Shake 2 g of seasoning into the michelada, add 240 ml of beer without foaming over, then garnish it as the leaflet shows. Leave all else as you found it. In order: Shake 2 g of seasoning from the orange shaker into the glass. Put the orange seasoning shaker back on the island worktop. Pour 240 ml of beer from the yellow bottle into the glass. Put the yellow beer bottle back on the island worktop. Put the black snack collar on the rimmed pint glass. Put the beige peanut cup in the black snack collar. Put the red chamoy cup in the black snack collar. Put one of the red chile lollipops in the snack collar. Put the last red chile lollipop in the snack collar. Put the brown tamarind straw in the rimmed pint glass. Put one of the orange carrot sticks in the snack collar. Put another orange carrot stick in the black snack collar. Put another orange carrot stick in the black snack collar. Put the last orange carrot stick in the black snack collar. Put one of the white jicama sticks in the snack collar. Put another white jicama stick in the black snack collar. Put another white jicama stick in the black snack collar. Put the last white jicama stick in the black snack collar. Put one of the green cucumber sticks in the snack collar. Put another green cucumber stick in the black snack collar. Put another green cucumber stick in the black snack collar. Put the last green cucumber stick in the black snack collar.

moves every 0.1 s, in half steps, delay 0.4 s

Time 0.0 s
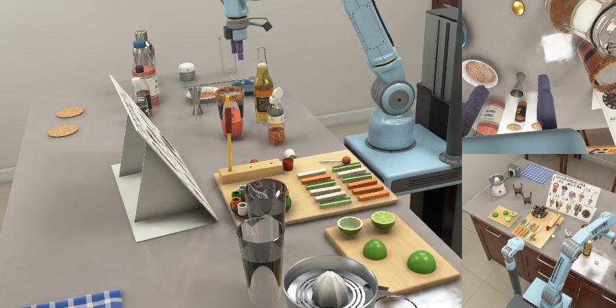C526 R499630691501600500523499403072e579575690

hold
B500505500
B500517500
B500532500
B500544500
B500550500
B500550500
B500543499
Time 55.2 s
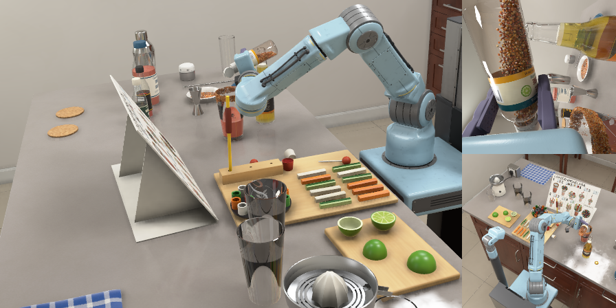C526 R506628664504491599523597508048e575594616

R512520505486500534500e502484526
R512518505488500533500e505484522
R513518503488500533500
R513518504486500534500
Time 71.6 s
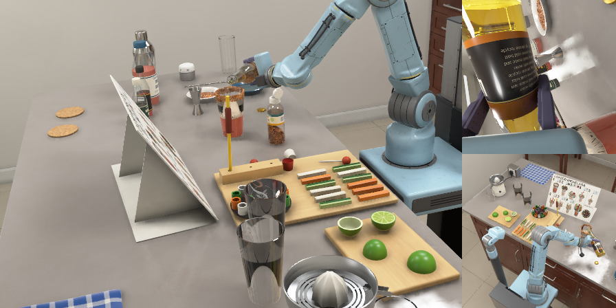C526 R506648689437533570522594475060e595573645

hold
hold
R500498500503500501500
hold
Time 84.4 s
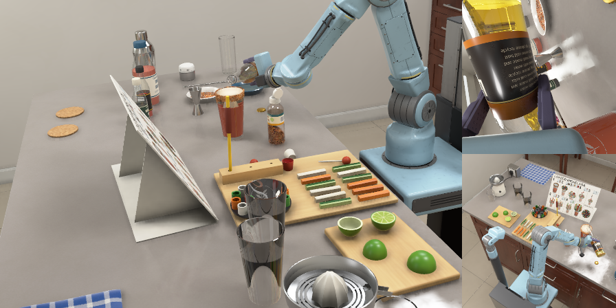C526 R506648688437534570522594474060e595573646

hold
hold
hold
hold
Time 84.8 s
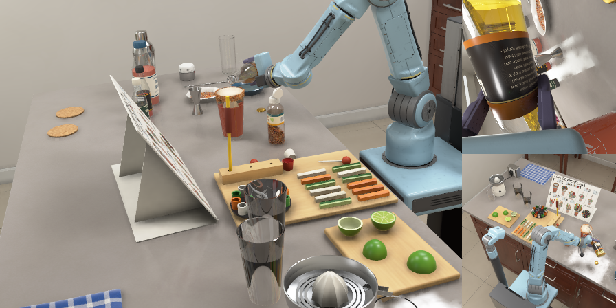C526 R506648688437534570522594474060e595573646

hold
hold
hold
hold
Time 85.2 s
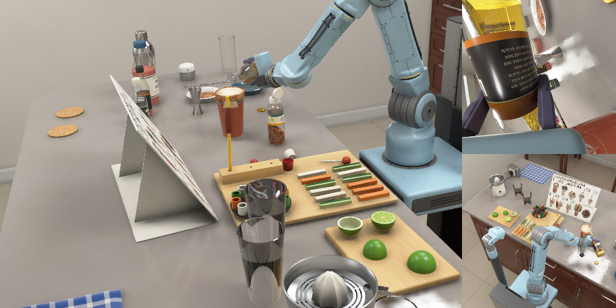C526 R506648688437534570522594474060e595573646

hold
hold
hold
hold
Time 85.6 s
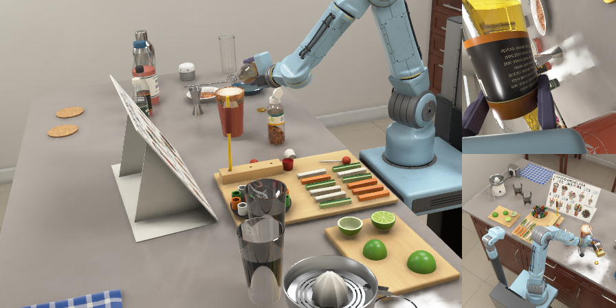C526 R506648688437534570522594474060e595573646

hold
hold
hold
hold
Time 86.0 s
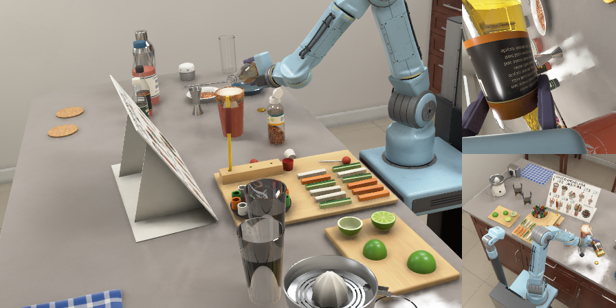C526 R506648688437534570522594474060e595573646

hold
hold
hold
hold
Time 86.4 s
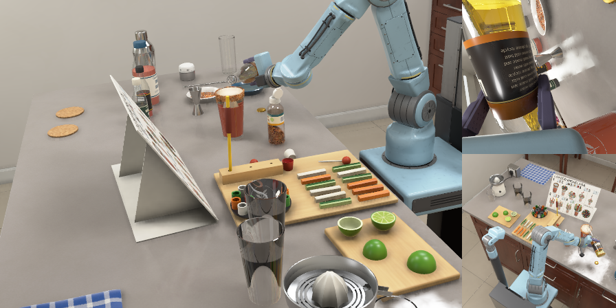C526 R506648688437534570522594474060e595573646

hold
hold
hold
hold
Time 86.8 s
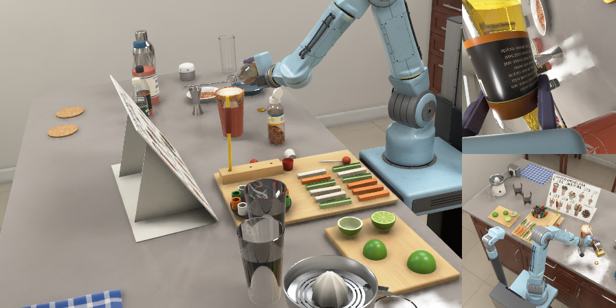C526 R506648688437534570522594474060e595573646

hold
hold
hold
hold
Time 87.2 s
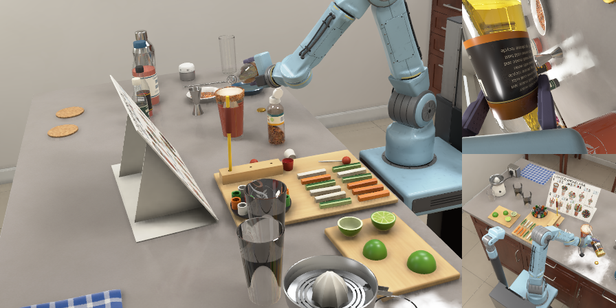C526 R506648688437534570522594474060e595573646

hold
hold
hold
hold
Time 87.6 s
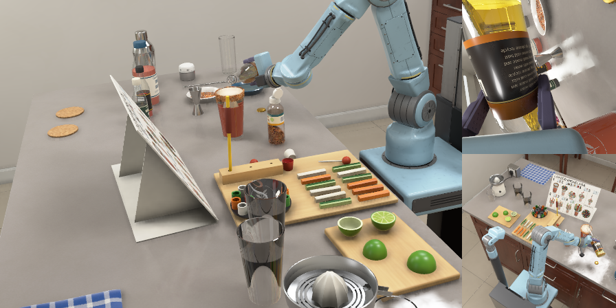C526 R506648688437534570522594474060e595573646

hold
hold
hold
hold
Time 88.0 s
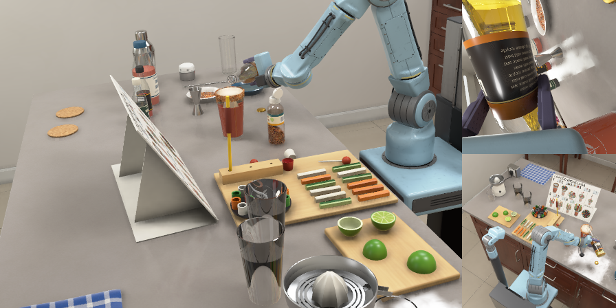C526 R506648688437534570522594474060e595573646

hold
hold
hold
hold
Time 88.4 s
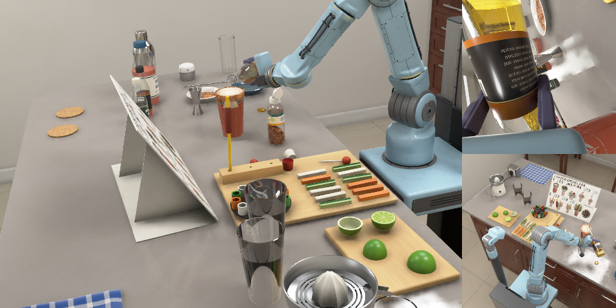C526 R506648688437534570522594474060e595573646

hold
hold
hold
hold
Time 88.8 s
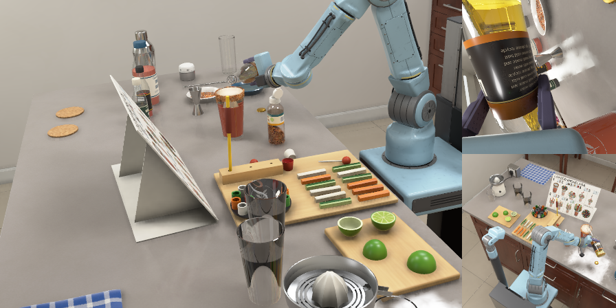C526 R506648688437534570522594474060e595573646

hold
hold
hold
hold
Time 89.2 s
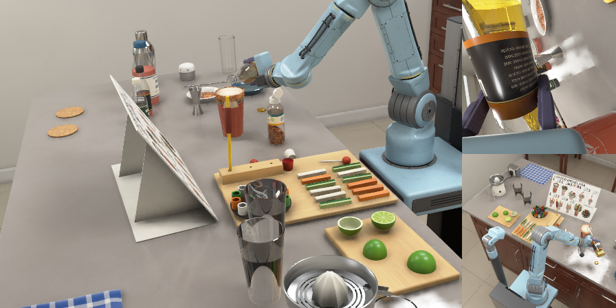C526 R506648688437534570522594474060e595573646

hold
hold
hold
hold
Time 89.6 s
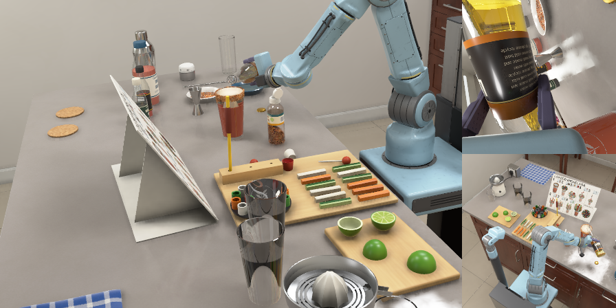C526 R506648688437534570522594474060e595573646

hold
hold
hold
hold
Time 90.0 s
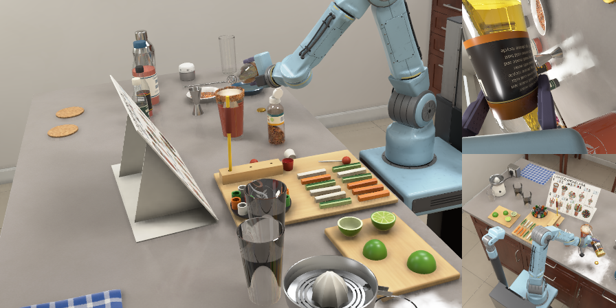C526 R506648688437534570522594474060e595573646

hold
hold
hold
hold
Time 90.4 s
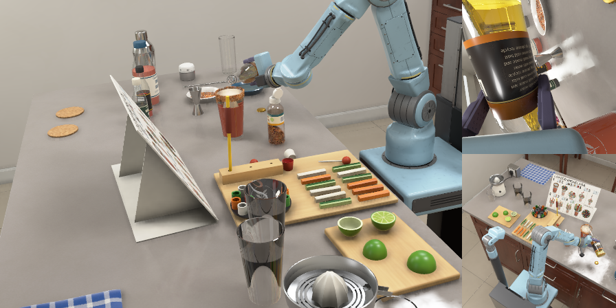C526 R506648688437534570522594474060e595573646

hold
hold
hold
hold
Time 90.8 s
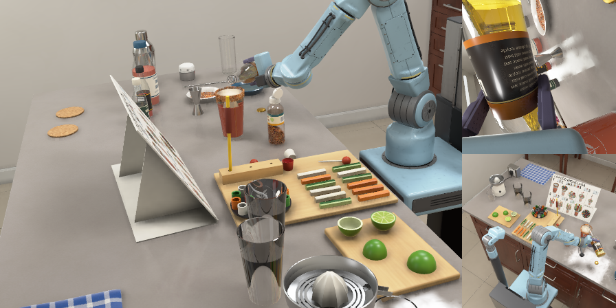C526 R506648688437534570522594474060e595573646

hold
hold
hold
hold
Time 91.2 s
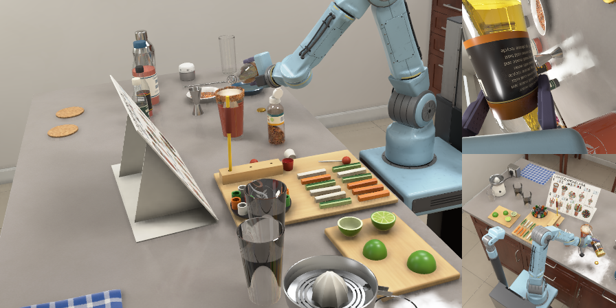C526 R506648688437534570522594474060e595573646

hold
hold
hold
hold
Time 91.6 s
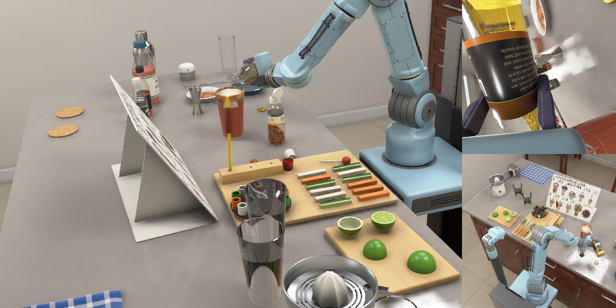C526 R506648688437534570522594474060e595573646

hold
hold
hold
hold
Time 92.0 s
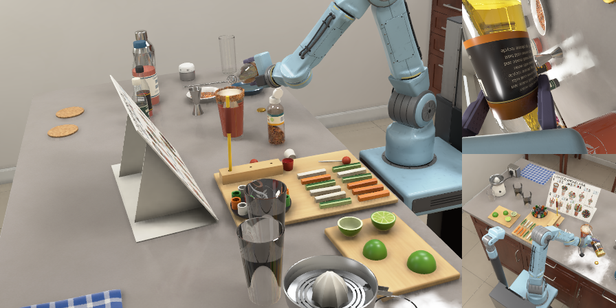C526 R506648688437534570522594474060e595573646

hold
hold
hold
hold
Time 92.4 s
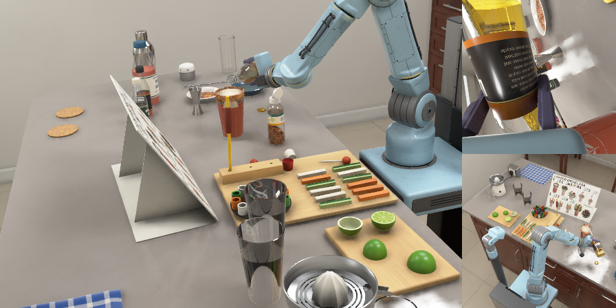C526 R506648688437534570522594474060e595573646

hold
hold
hold
hold
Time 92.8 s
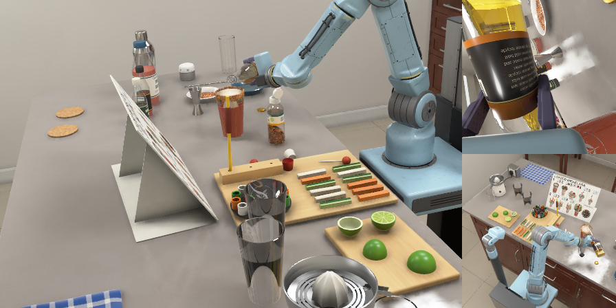C526 R506648688437534570522594474060e595573646

hold
hold
hold
hold
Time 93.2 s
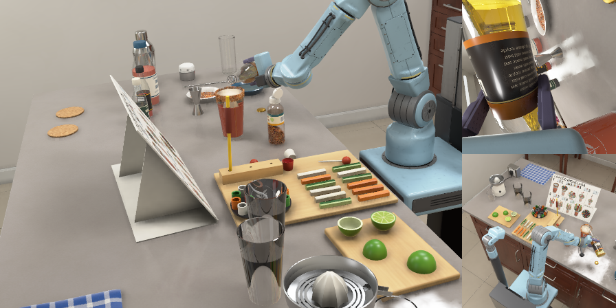C526 R506648688437534570522594474060e595573646

hold
hold
hold
hold
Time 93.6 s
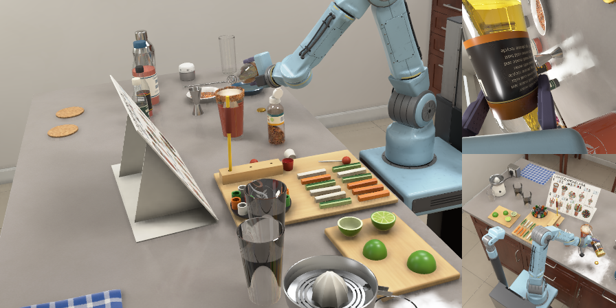C526 R506648688437534570522594474060e595573646

hold
hold
hold
hold
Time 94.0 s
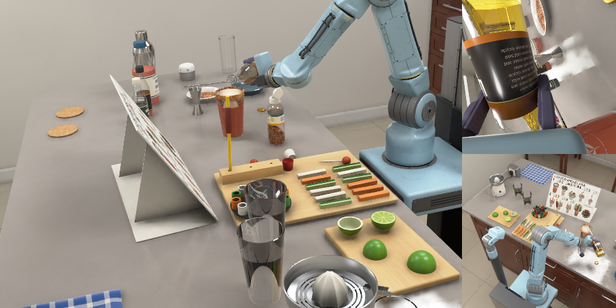C526 R506648688437534570522594474060e595573646

hold
hold
hold
hold
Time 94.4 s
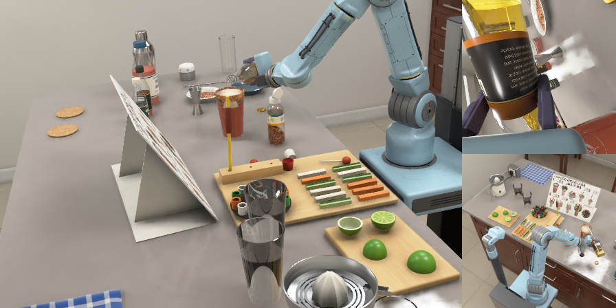C526 R506648688437534570522594474060e595573646

hold
hold
hold
hold
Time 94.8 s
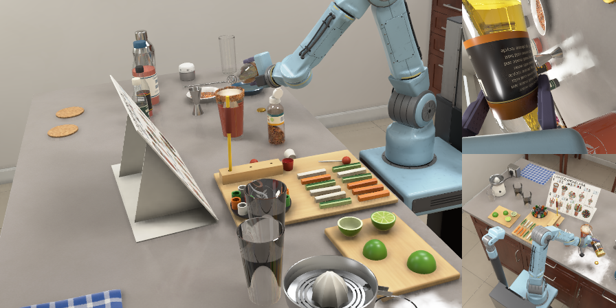C526 R506648688437534570522594474060e595573646

hold
hold
hold
hold
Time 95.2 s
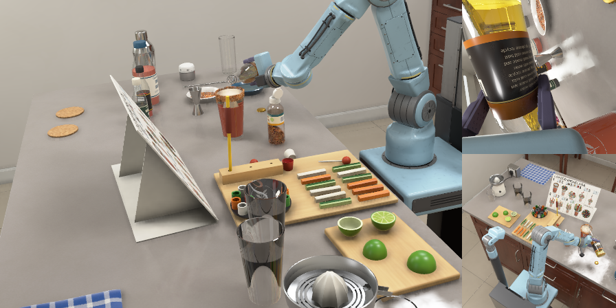C526 R506648688437534570522594474060e595573646

hold
hold
hold
hold
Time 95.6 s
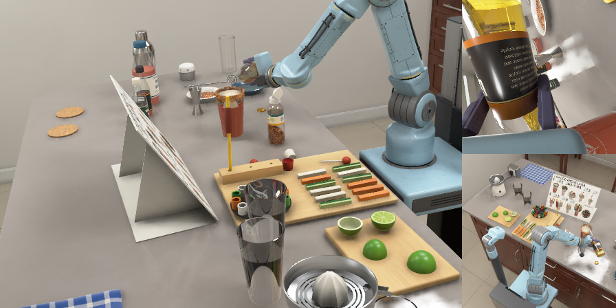C526 R506648688437534570522594474060e595573646

hold
hold
hold
hold
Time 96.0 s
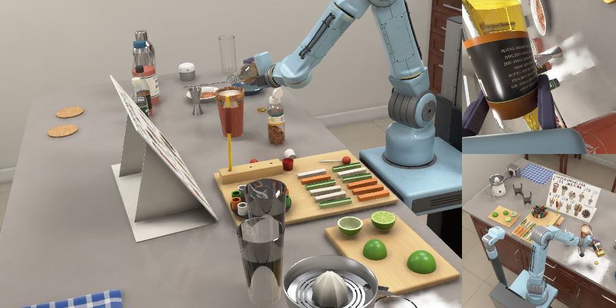C526 R506648688437534570522594474060e595573646

hold
hold
hold
hold
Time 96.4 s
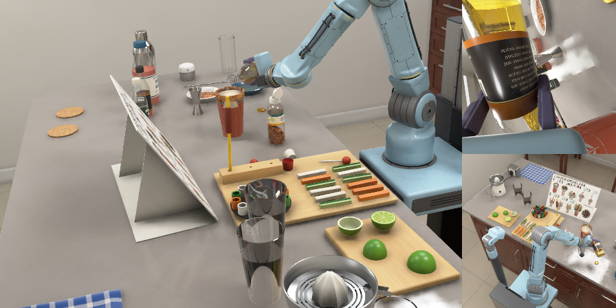C526 R506648688437534570522594474060e595573646

hold
hold
hold
hold
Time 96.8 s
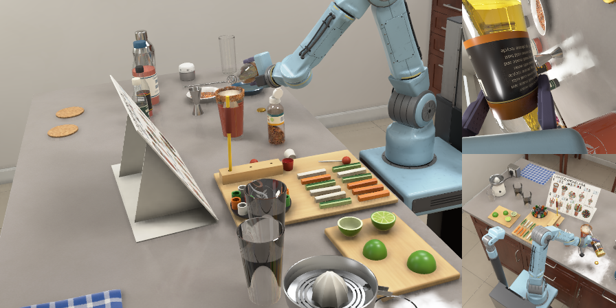C526 R506648688437534570522594474060e595573646

hold
hold
hold
hold
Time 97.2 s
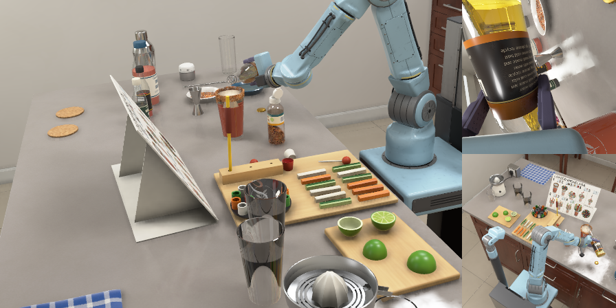C526 R506648688437534570522594474060e595573646

hold
hold
hold
hold
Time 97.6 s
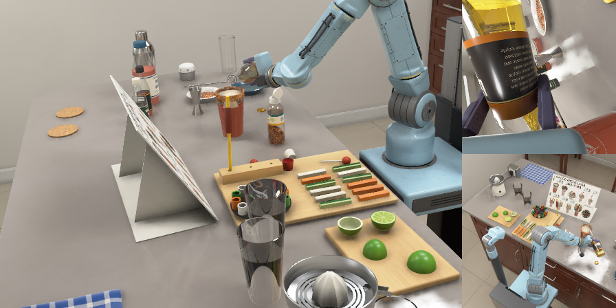C526 R506648688437534570522594474060e595573646

hold
hold
hold
hold
